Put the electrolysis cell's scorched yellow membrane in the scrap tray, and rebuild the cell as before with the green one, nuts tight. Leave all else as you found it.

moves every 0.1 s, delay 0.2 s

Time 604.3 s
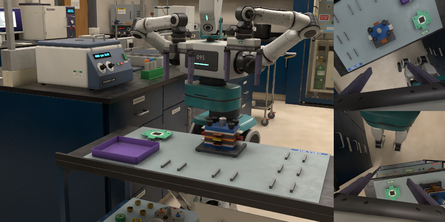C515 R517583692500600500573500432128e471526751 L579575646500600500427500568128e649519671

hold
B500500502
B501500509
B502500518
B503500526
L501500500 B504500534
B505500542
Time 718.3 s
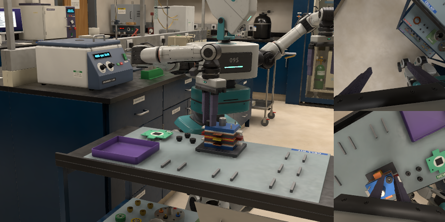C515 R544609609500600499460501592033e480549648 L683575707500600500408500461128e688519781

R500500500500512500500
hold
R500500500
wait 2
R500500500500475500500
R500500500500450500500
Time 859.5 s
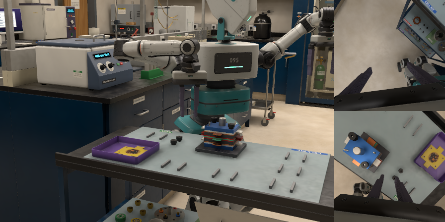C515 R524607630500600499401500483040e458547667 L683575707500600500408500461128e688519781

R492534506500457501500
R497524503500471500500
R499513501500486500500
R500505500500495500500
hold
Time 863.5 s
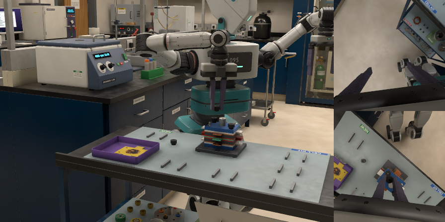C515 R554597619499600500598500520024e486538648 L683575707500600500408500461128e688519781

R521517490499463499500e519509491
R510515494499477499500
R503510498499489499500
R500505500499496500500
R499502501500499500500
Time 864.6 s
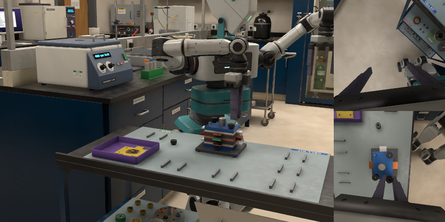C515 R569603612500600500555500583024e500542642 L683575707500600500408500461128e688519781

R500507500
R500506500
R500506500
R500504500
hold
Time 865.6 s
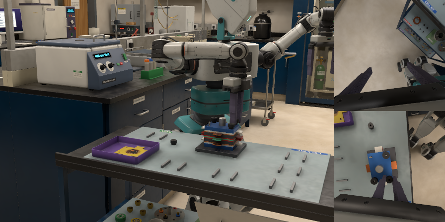C515 R569608612500600500573500568024e500543641 L683575707500600500408500461128e688519781

R500501500500557500500
R500501500500557500500e500492503
R500501500500557500500
R500501500500557500500
R500501500500557500500
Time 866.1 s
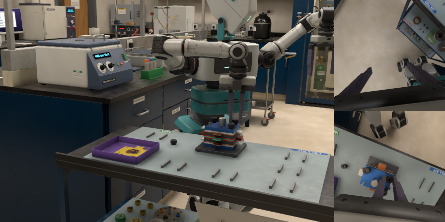C515 R569608612500600500595500468024e500540642 L683575707500600500408500461128e688519781

R500501500500557500500
R500501500500557500500e502491503
R500501500500557500500
R500501500500557500500
R500501500500557500500
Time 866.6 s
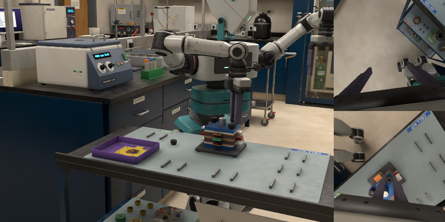C515 R569608612500600500516500401024e501536644 L683575707500600500408500461128e688519781

R500501500500557500500e503490504
R500501500500556500500
R500501500500556500500
R500501500500557500500
R500501500500557500500e505489504
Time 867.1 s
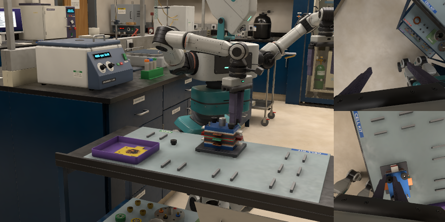C515 R569608612500600500421500438024e502532645 L683575707500600500408500461128e688519781

R500501500500557500500e503493502
R500501500500557500500
R500501500500557500500e501500500
R500501500500557500500e499504499
R500501500500557500500
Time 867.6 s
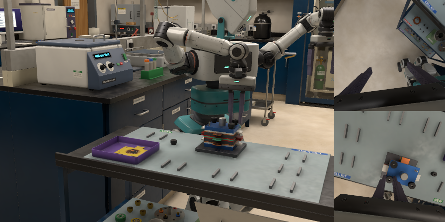C515 R569608612500600500408500540024e503528647 L683575707500600500408500461128e688519781

R500501500500557500500e500501499
R500501500500557500500
R500501500500556500500
R500501500500553500510
R500501500500533500500
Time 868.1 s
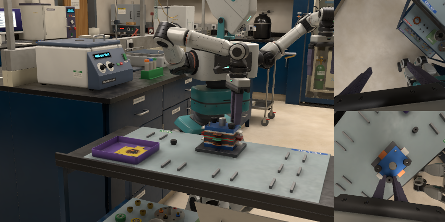C515 R569608612500600500492500600024e503528647 L683575707500600500408500461128e688519781

R500501500500512500500
hold
R500499500500495500500
R500499500500475500500
R500500500500455500500e497506497
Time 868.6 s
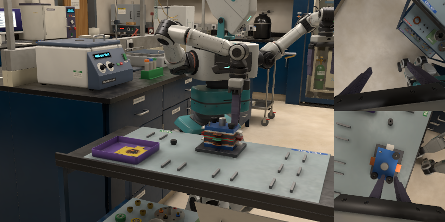C515 R569608612500600500531500595034e505526648 L683575707500600500408500461128e688519781

R500501500500445500500
R500500500500443500500
R500500500500443500500
R500500500500443500500
R500500500500443500500e497507498
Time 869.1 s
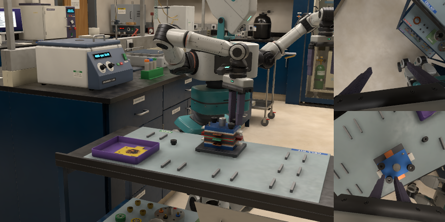C515 R569608612499600500446499584034e503530646 L683575707500600500408500461128e688519781

R500500499500444500500
R500500500500444500500
R500500500500443500500
R500500500500443500500
R500500500500443500500e498505498
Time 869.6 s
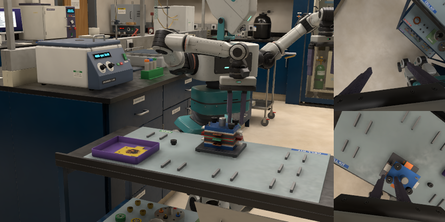C515 R569608612500600500400500493034e501534644 L683575707500600500408500461128e688519781

R500500500501443500500
R500500500501443500500
R500500500500444500500
R500500500500444500500
R500500500500443500500e499504499
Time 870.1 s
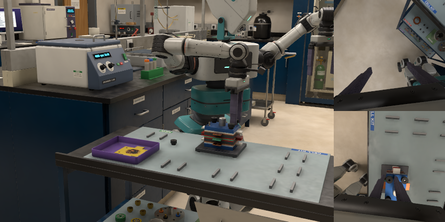C515 R569608612500600500459500409034e500539643 L683575707500600500408500461128e688519781

R500500500500443500500
R500499500500443500500
R500500500500443500500
R500501500501443500500e500504499
R500500500501443500500
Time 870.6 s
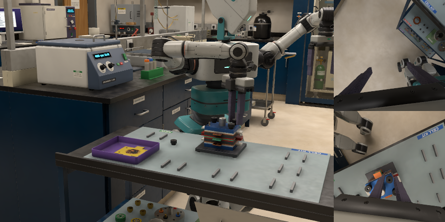C515 R569608612500600500561500421034e500542642 L683575707500600500408500461128e688519781

R500500500500444500500
R500500500500444500500
R500500500500443500500
R500500500500443500500e499502500
R500500500500443500500
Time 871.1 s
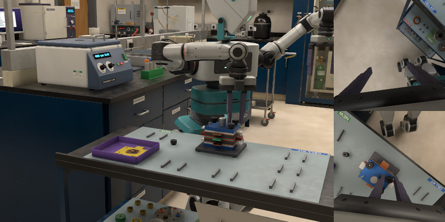C515 R569608612500600500599500515034e500545641 L683575707500600500408500461128e688519781

R500499500500447500480
R500500500500467500500
hold
R500500500500498500500
hold
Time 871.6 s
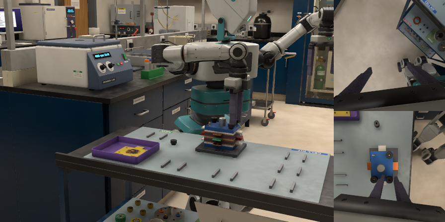C515 R569608612500600501555500583033e500547640 L683575707500600500408500461128e688519781

hold
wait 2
R500500500500524500500
R500500500499548500500e500495501
R500500500500556500500
R500500500500557500500
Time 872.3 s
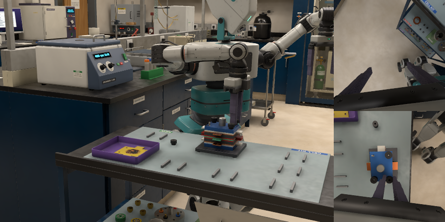C515 R569608612500600501566500575023e499547640 L683575707500600500408500461128e688519781

R500500500500557500500e500493502
R500500500500557500500
R500500500500557500500
R500500500500557500500
R500500500500557500500e500493502
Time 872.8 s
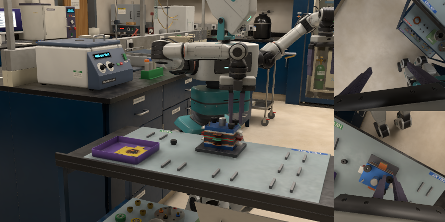C515 R569608612500600500598500478023e499544641 L683575707500600500408500461128e688519781

R500500500500557500500
R500500500500557500500
R500500500500557500500
R499500500500557500500e501493502
R500500500500557500500
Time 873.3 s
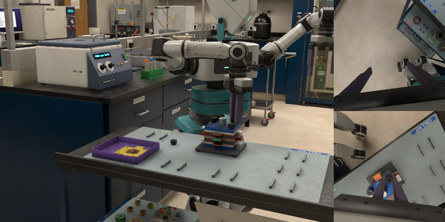C515 R569608612500600500527500404023e500541642 L683575707500600500408500461128e688519781

R500500500500557500500
R500500500500556500500e501492503
R500500500500556500500
R500500500500557500500
R500500500500557500500
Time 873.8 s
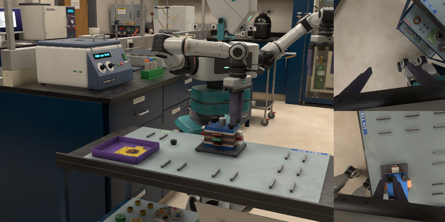C515 R569608612500600500428500430023e500538643 L683575707500600500408500461128e688519781

R500500500500557500500e502490504
R500500500500557500500
R500500500500557500500
R500500500499557500500
R500500500499557500500
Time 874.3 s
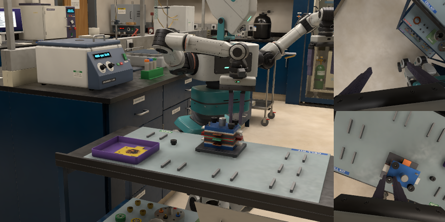C515 R569608612499600500405499530023e502533645 L683575707500600500408500461128e688519781

R500500500500557500500e503489504
R500500500500557499500
R500500500499557500500
R500500500499553500510e506488506
R500500500500533500500
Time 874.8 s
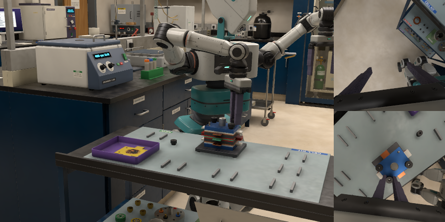C515 R569608612500600500481500598023e503528647 L683575707500600500408500461128e688519781

hold
hold
R500500500499496500500
R500500500499476500500
R500500500500455500500
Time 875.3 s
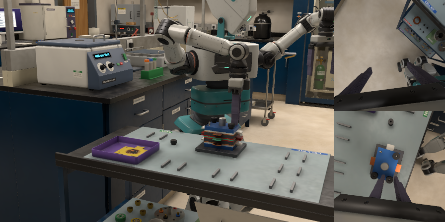C515 R569608612500600500532500595033e505525648 L683575707500600500408500461128e688519781

R500501500500445500500e497508496
R500500500500443500500
R500499500500443500500
R500500500500443501500
R500501499500443500500
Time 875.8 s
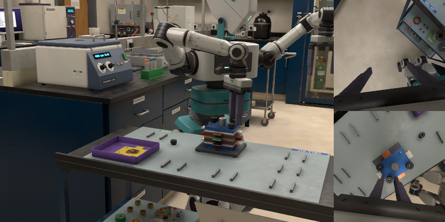C515 R569608612500600500456500590033e503529647 L683575707500600500408500461128e688519781

R500501500500444500500
R500500500500444500500e498506498
R500500500500443500500
R500499500500443500500
R499500500500443501500
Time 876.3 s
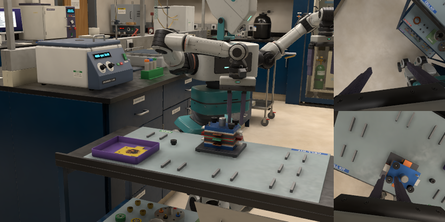C515 R569608612500600500400500504033e501534644 L683575707500600500408500461128e688519781

R500500500500443500500e499505498
R500500500500443500500
R500500500500443500500
R500500500500444500500
R500500500500444500500
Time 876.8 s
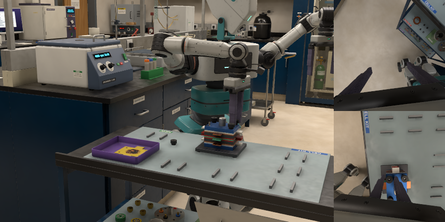C515 R569608612500600500450500414033e500538643 L683575707500600500408500461128e688519781

R500500501500443501500e502504498
R500500500500443501500
R500500500500443500500
R500500500501443500500
R500500500500443500500e501503499
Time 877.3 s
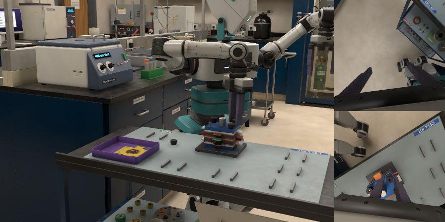C515 R569608612499600499552500414033e500542642 L683575707500600500408500461128e688519781

R500500500500444500500
R500500500500444500500
R500500500500443501500
R500500500500443501500e501502499
R500500500500443500500
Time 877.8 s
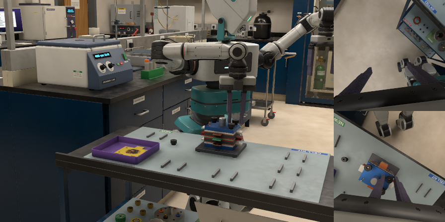C515 R569608612500600500600500504033e499545641 L683575707500600500408500461128e688519781

R500500500500447500481
R500500500500467500500
hold
R500500500500498500500
hold
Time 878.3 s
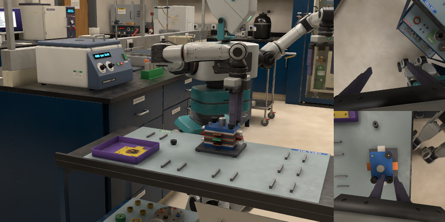C515 R569608612500600500556500583033e499547641 L683575707500600500408500461128e688519781

hold
hold
hold
R500500500500524500490
R500500500500548500500e501494501
R500500500500557500500
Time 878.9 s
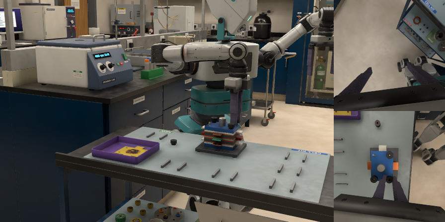C515 R569608612500600500559500581022e499547641 L683575707500600500408500461128e688519781

R500501500500557500500
R500501500500557500500
R500501500500557500500e500493502
R500501500500557500500
R500501500500557500500
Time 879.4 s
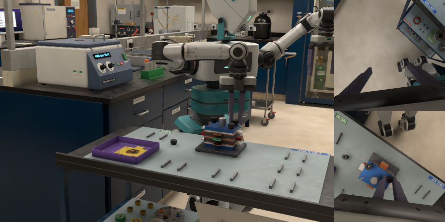C515 R569608612500600500599500488022e500545641 L683575707500600500408500461128e688519781

R500501500500557500500
R500501500500557500500e501493502
R500501500500556500500
R500501500499556500500
R500501500499557500500
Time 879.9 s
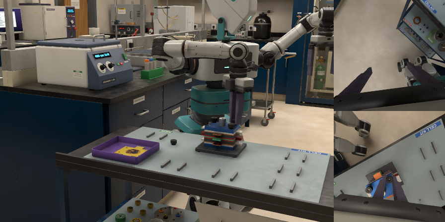C515 R569608612499600500537501407022e500541642 L683575707500600500408500461128e688519781

R500501500500557500500e500493503
R500501500500557500500
R500501500499557500500
R500501500499557500500
R500501500500557500500e501491503
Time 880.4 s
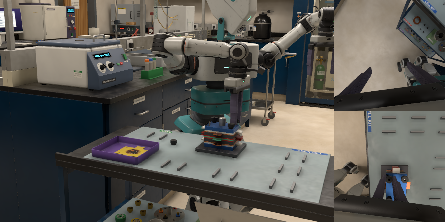C515 R569608612500600500436500423022e501538643 L683575707500600500408500461128e688519781

R500501500500557500500
R500501500500557500500
R500501500500557500500
R500501500500556500500e503490504
R500501500500556500500
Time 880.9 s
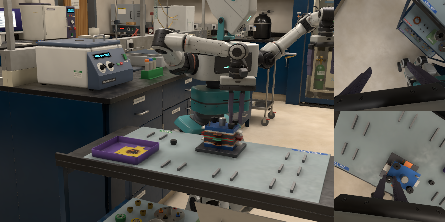C515 R569608612500600500400500510022e501534644 L683575707500600500408500461128e688519781

R500501500500557500500
R500501500500557500500
R500501500500557500500
R500501500500557500500e505488505
R500501500500553500511
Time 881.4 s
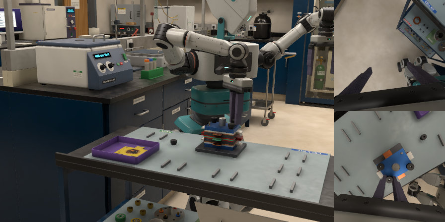C515 R569608612500600500461500592022e503529646 L683575707500600500408500461128e688519781

R500501500500533500500
R500501500500512500500
hold
hold
hold
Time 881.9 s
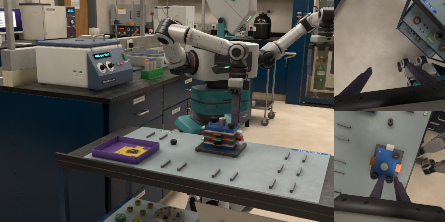C515 R569608612500600500533500595033e505525648 L683575707500600500408500461128e688519781

R500499500500495500500
R500500500500476500500
R500500500500455500500
R500500500500445500500e497508497
R500500500500443500500
R500500499500443500500
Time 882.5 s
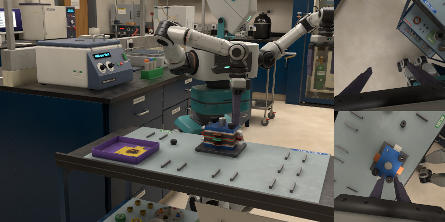C515 R569608612500600500497500600033e504527647 L683575707500600500408500461128e688519781

R500500500500443500500
R500500500500443500500
R500500500500444500500
R500500500500444500500e498505498
R500500500500443500500
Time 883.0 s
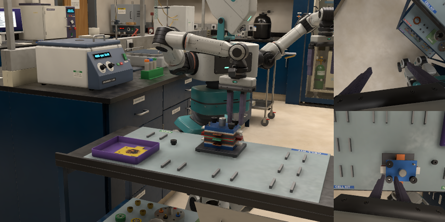C515 R569608612500600500411500545033e502533645 L683575707500600500408500461128e688519781

R500500500500443500500
R500501500500443500500
R500500500500443500500
R500500500500443500500e499505498
R500500500500444500500
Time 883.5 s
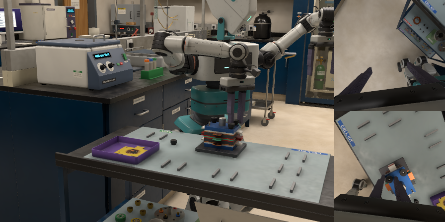C515 R569608612500600500412500452033e501537643 L683575707500600500408500461128e688519781

R500500500500444500500
R500500500500443500500
R500500500500443500500e499505499
R500500500500443500500
R500500500500443500500
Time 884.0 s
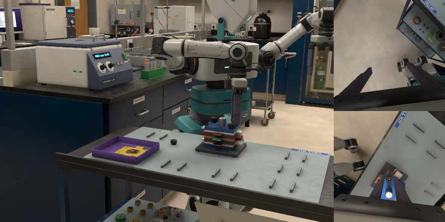C515 R569608612500600500511500401033e500541642 L683575707500600500408500461128e688519781

R500500500500443501500
R500500500500443501500e501503499
R500500500500444500500
R500500500500444500500
R500501500500443501500
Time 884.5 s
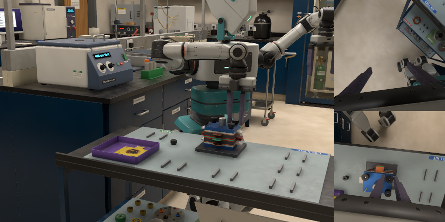C515 R569608612500600500593500463033e500544641 L683575707500600500408500461128e688519781

R501500500500443501500e501503499
R500500500500443500500
R500500500500447500481
R500500500500467500500
hold
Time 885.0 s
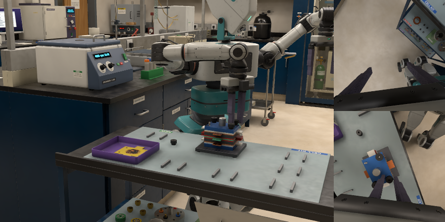C515 R569608612500600500584500555033e499546641 L683575707500600500408500461128e688519781

R500500500500498500500
hold
hold
R500500500500524500500e501495501
R500500500500548500500
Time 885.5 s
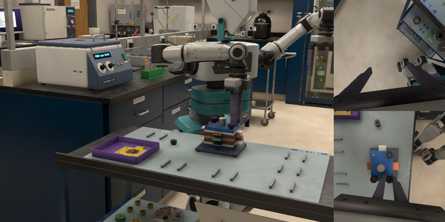C515 R569608612500600500555500584024e499547640 L683575707500600500408500461128e688519781

R500500500500557500500
R500500500500557500500
R500500500500557500500e502493501
R500500500500557500500
R500500500500557500500
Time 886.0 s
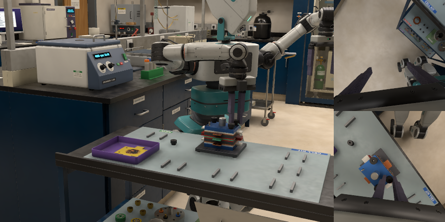C515 R569608612500600500598500520024e499545641 L683575707500600500408500461128e688519781

R500500500500557500500
R500500500500557500500e500493502
R500500500500557500500
R500500500500557500500
R500500500500556500500
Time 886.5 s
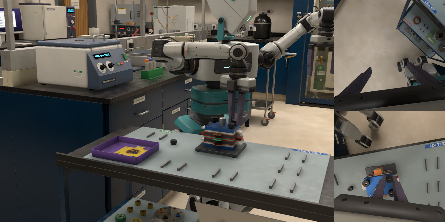C515 R569608612499600500564500423024e500542642 L683575707500600500408500461128e688519781

R500500500500556500500e500492503
R500500500500557500500
R500500500500557500500
R500501500499557500500
R500501500499557500500e501491503
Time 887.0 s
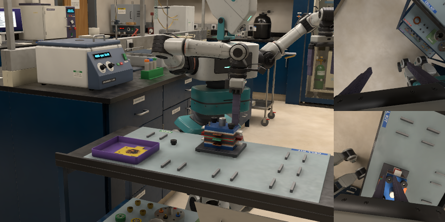C515 R569608612499600500463500407024e500539643 L683575707500600500408500461128e688519781

R500501500500557500500
R500501500500557500500
R500501500500557500500
R500501500500557500500e503490504
R500501500500557500500
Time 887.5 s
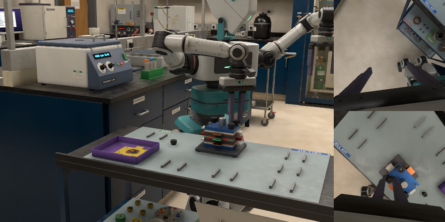C515 R569609612500600500401500488024e501535644 L683575707500600500408500461128e688519781

R500501500500557500500
R500501500500556500500
R500501500500556500500
R500501500500557500500e505488505
R500501500500557500500
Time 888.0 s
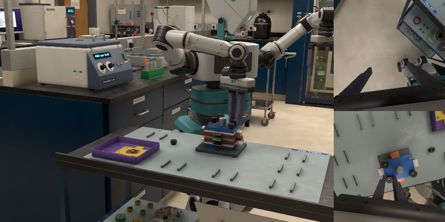C515 R569609612500600500442500582024e502530646 L683575707500600500408500461128e688519781

R500501500500553500500
R500501500500533500500
R500501500500512500500
hold
hold
